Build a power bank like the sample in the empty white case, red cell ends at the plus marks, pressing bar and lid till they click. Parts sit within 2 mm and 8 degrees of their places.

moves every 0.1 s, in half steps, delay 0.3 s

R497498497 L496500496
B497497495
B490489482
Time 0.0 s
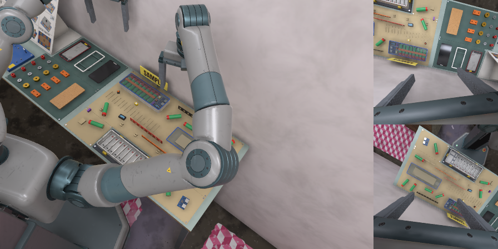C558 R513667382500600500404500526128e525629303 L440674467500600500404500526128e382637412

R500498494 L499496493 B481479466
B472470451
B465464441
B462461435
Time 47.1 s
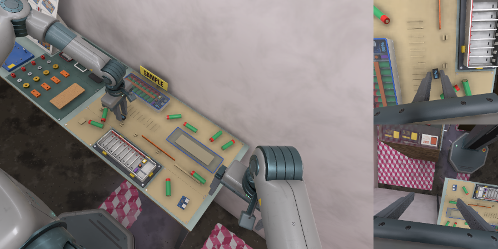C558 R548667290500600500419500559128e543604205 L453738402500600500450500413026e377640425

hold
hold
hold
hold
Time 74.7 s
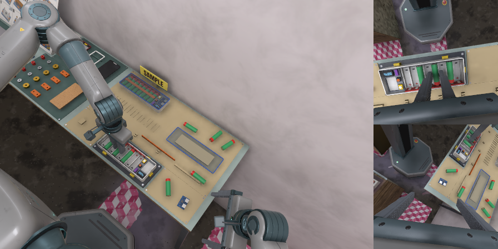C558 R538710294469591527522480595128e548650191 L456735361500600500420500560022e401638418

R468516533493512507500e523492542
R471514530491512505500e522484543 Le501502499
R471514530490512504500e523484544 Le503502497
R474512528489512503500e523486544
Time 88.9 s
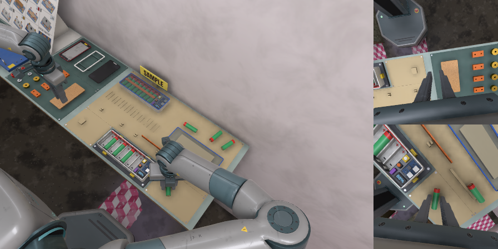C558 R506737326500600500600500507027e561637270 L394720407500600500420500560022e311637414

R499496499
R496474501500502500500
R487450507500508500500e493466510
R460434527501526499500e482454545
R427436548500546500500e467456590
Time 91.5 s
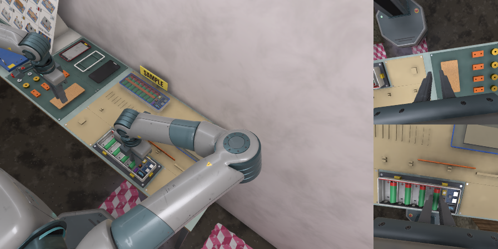C558 R474733348500600500580500440017e543634310 L394720407500600500420500560022e311638414

hold
hold
R507474504503506500500
R519452515501516499500e508464482
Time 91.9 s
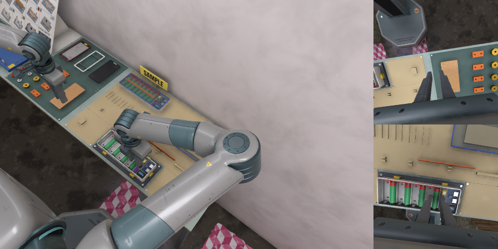C558 R474733348500600500580500440022e543634310 L394720407500600500420500560022e311638414

R550440541501542499500e509456472
R582446566500568500500e515468466
R609462589500592500500e519484465
R626478604500604500503e515500478
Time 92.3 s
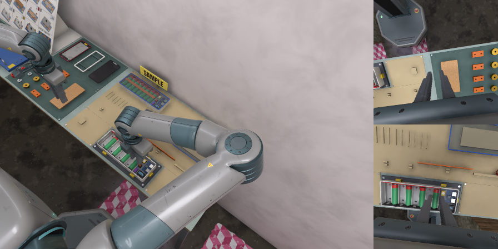C558 R475729350500600500577500436022e543632309 L394720407500600500420500560022e311637414

R636488611500612500500e507510493
R637494612500614500500e501514504
R637502612501614499500e491520522
R634510610501612499500e485524531
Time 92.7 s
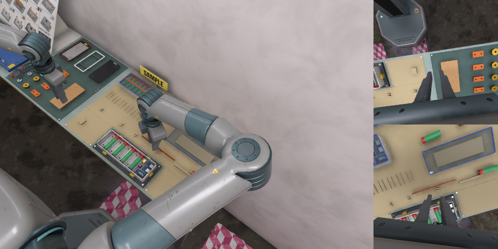C558 R492723364500600500538500407025e546628304 L394720407500600500420500560022e311638414

R622522599503600497500
R604534583503586497503
R575548558503562497500
R549552537503540497500
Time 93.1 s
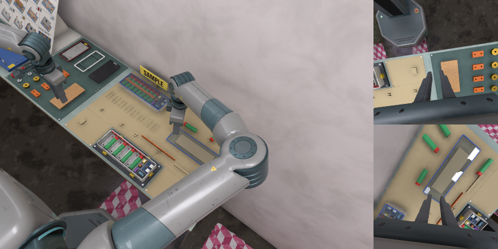C558 R514724382499600499476499403025e545631306 L394720407500600500420500560022e311637414

R525540518
R510522507501508499500
hold
hold
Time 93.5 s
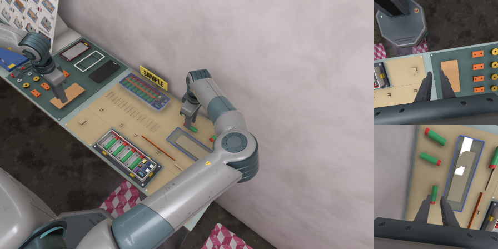C558 R526731392499600500445499416028e543637312 L394720407500600500420500560022e311637414

hold
hold
hold
hold
R500510497
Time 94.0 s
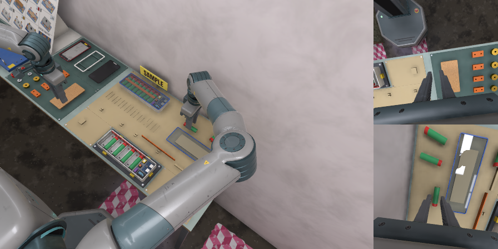C558 R527733393500600500444500417028e542639313 L394720407500600500420500560022e311637414

R502520496
R502526496
R502524496
R500516497
R499508496500498500482
hold
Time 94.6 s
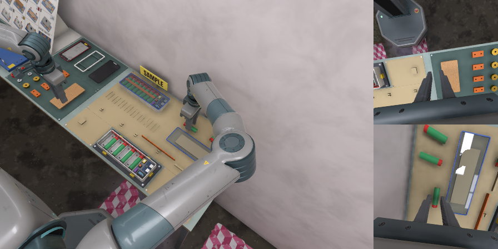C558 R527735393500600500444500417028e542640313 L394720407500600500420500560022e311637414

hold
hold
R500496497
R497474494500490500500
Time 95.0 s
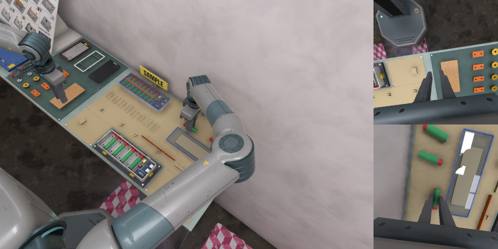C558 R527738392500600500444500417017e542642313 L394720407500600500420500560022e311637414

R490450490500476500500
R476436481500446500500
R464440471500416500500
R454452463500396500500
R451466461500386500500
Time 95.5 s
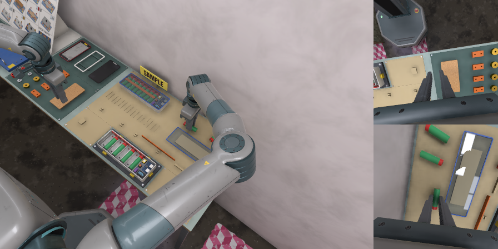C558 R526734392500600500451500413017e543638312 L394720407500600500420500560022e311637414

R450476462500382500500e509488483
R450484462499380501500e506492489
R449490460499380501500
R449492460499380501500
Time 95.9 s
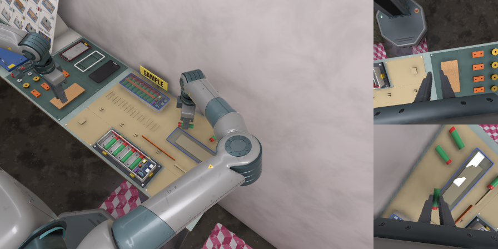C558 R520727388500600500496500400017e544636309 L394720407500600500420500560022e311637414

R449494460500380500500
R450496459500380500500
R450496459500380500500
R449496460499380501500e501504499
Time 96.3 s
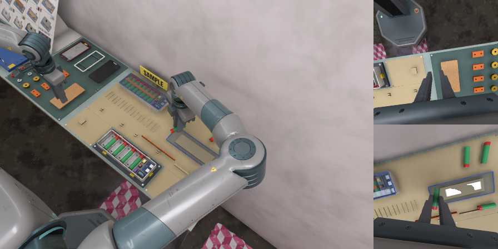C558 R512725382500600500559500419017e545634307 L394720407500600500420500560022e311637414

R449498460499380501500e500502500
R449498460499380501500e501502499
R449498460500380500500e501502499
R449498460500380500500e498506504
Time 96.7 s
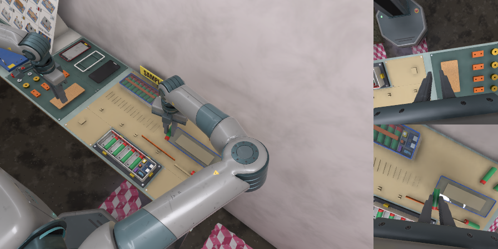C558 R502724375500600500598500481017e546635306 L394720407500600500420500560022e311637414

R449498460500380500500e498504504
R449500460499380501500e498504504
R449500460499380501500
R450500459499382501500
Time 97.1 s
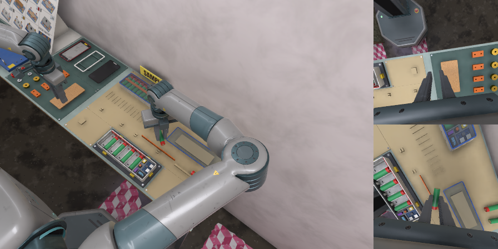C558 R494724369501600500589499546017e546635306 L394720407500600500420500560022e311637414

R450500459500382500500
R450502459500380500500e493502513
R449502460500380500500
R449502460500380500500
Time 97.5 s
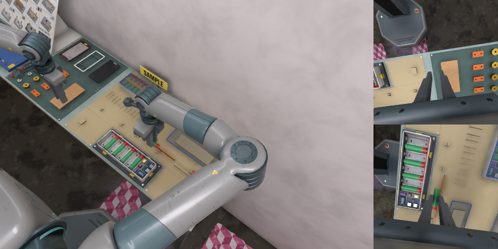C558 R487725364500600500549500587017e546635307 L394720407500600500420500560022e311638414

R449506460499380501500
R450508462499382501500
R454516463499390501500e484510524
R460520466500404500500
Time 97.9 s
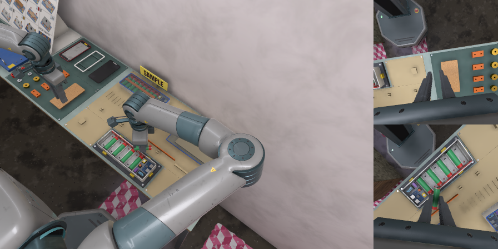C558 R478725357500600501477500597017e544636309 L394720407500600500420500560022e311638414

R472518477500434500500
hold
hold
hold
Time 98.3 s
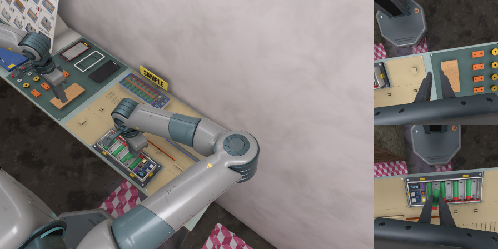C558 R471727353500600500430500572017e542637312 L394720407500600500420500560022e311637414

hold
hold
R500508497
R500518497
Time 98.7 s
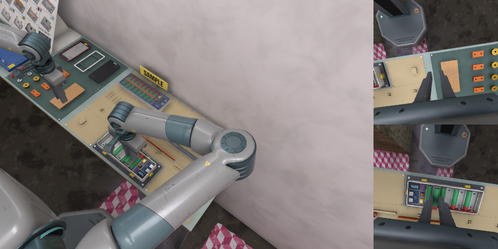C558 R469729351500600500420500560017e542638313 L394720407500600500420500560022e311637414

R500522497
R500520497
hold
R500506497500500500510
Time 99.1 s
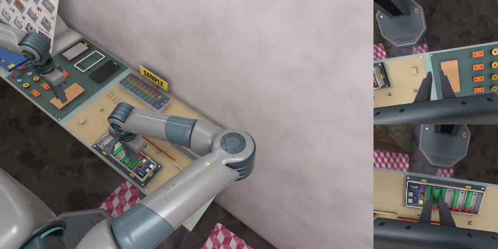C558 R469731351500600500420500560017e542639313 L394720407500600500420500560022e311637414

R500500497500500500505
hold
hold
hold
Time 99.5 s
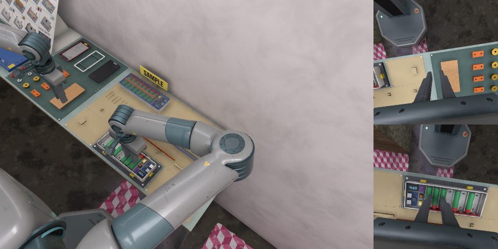C558 R469733351500600500420500560025e541641314 L394720407500600500420500560022e311637414

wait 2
R516482502
R535466505501502499500
R575462515501506499500
R613468523500510500500
R644478529500512500500
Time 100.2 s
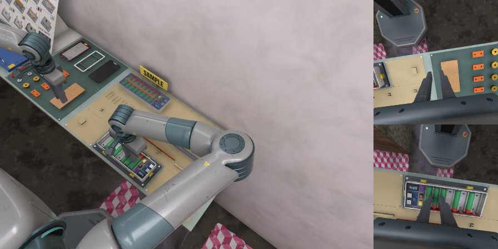C558 R470732351500600500420500560022e542641313 L394720407500600500420500560022e311637414

R662486534500514500503e552494409
R669492533500516500500
R672496535501516499500
R672496535501516499500
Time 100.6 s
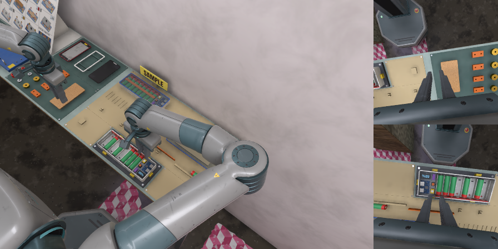C558 R485727355500600500423500563022e548638303 L394720407500600500420500560022e311637414

R672498535501516499500
R672498535501516499500
R672500535501516499503e509512480
R672504535501514499500e503512497
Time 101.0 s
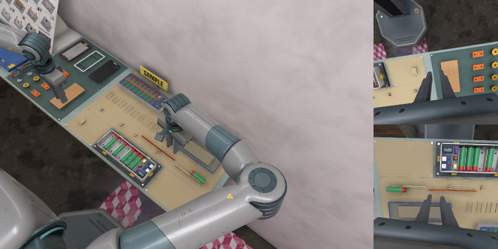C558 R512726361500600500428500570025e555639290 L394720407500600500420500560022e311638414

R669506535500514497500
R653512531500514497500
R631518527500512497500
R600528521
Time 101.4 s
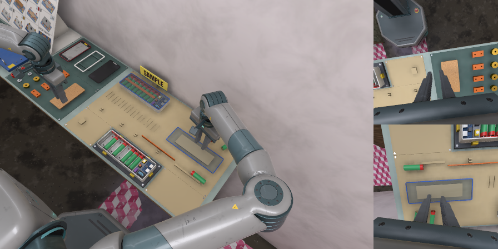C558 R542727368499600500435499576028e557641286 L394720407500600500420500560022e311637414

R569534514503506497500
R538528508
hold
hold
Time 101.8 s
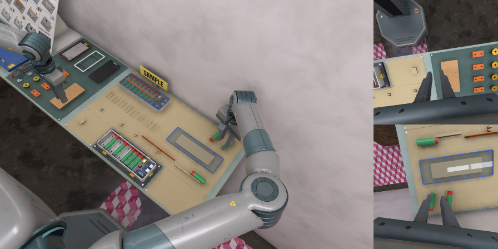C558 R562729372499600499440500580028e556644289 L394720407500600500420500560022e311637414

hold
hold
hold
R500510500
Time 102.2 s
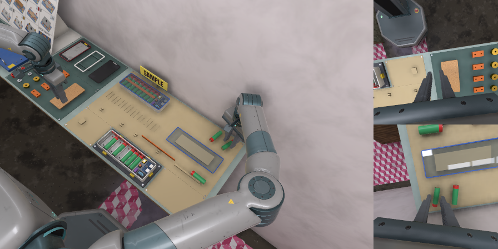C558 R566733373499600500441500581028e556647290 L394720407500600500420500560022e311637414

R499520501
R497526500
R497524500
hold
R499506499500500500481
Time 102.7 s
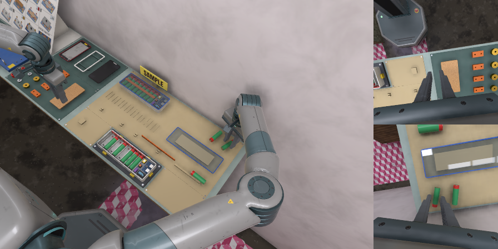C558 R566734373500600500441500581028e556648290 L394720407500600500420500560022e311637414

hold
hold
hold
R497496497
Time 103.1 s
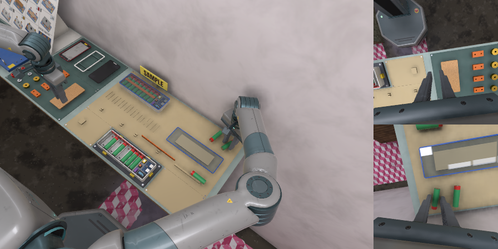C558 R566738373500600500441500581019e556650291 L394720407500600500420500560022e311637414

R492476497500498500500
R480452494
R446434490500496500500
R410432484500492500500
R372446478500490500500
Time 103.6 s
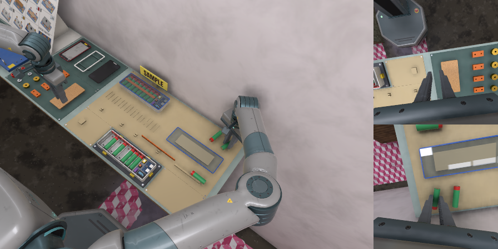C558 R566736373500600500440500580017e556649291 L394720407500600500420500560022e311637414

R349460475499488501500e497464500
R338476472499486501500e494472508
R332486472499486501500e488476522
R331494470499486501500e485484531
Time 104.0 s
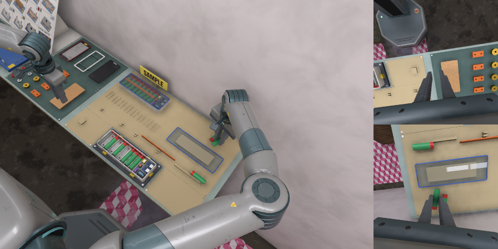C558 R551727371501600501437500578017e557643288 L394720406500600500420500560022e311637414

R330496472500486503500e481486541
R330498472500486503500
R330498472500486503500
R330500472499486501500
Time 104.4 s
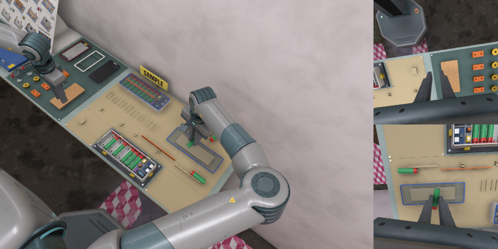C558 R525725367501600500432501573017e555638289 L394720407500600500420500560022e311637414

R330500472499486501500
R330504472499486501500
R335506472500486503500e437498593
R351508474500488503500
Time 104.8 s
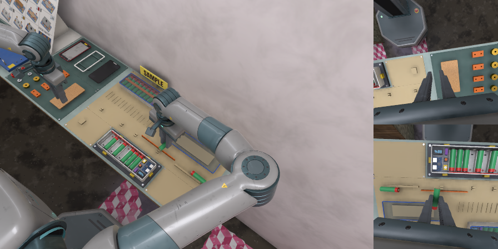C558 R498724364501600500426500568017e551636298 L394720407500600500420500560022e311637414

R372510476500490503500
R400516479500492503500
R427520484
R455518490
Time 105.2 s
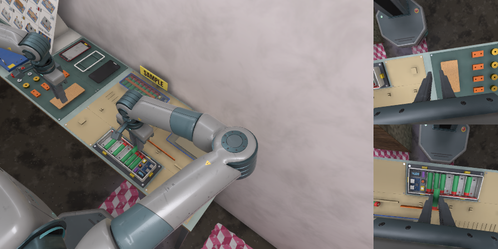C558 R472726360501600500422500562017e542636313 L394720407500600500420500560022e311637414

R478510494500498500500
hold
hold
hold
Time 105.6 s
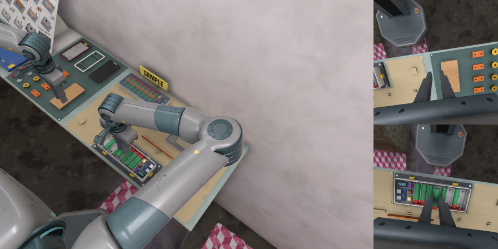C558 R461729358500600500420500560017e535638321 L394720407500600500420500560022e311637414

hold
R501508499
R501516499
R501522499
R501518499
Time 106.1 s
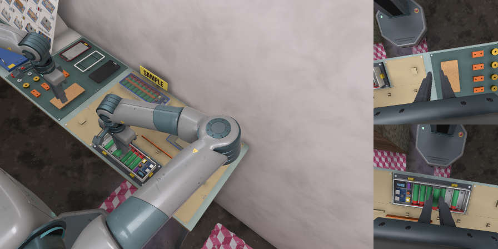C558 R460729358500600500420500559017e534638322 L394720407500600500420500560022e311637414

R500512497
R500506497500500500510
R500502497500500500505
hold
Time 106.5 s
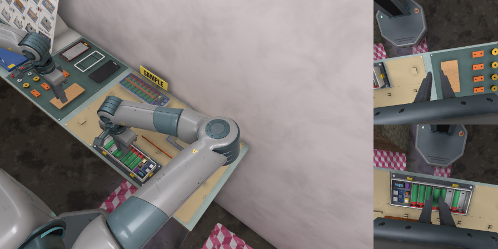C558 R461732358500600500420500559017e534641323 L394720407500600500420500560022e311637414

hold
hold
hold
R514480500
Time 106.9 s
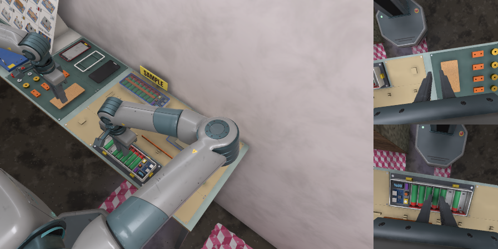C558 R460733358500600500420500559022e534641323 L394720407500600500420500560022e311637414

R534466507500502500500
R572460517501504501500
R607468525501506501500e551480435
R638478535500508500500
R655486538500510500503
